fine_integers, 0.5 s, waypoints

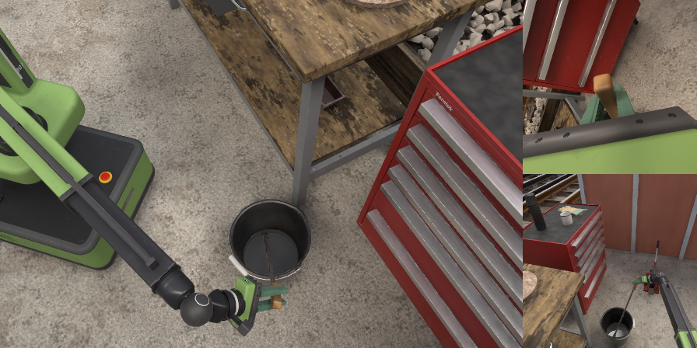R 950 -238 519, 65 46 -61, 2 -81 -59, 22. Camera 998 -493 1663, -16 45 -88, 96 29 -2
95032,-23801,51928,-23728,2583,-8863,2185

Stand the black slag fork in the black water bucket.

95018,-23768,46246,-23688,2606,-8880,0
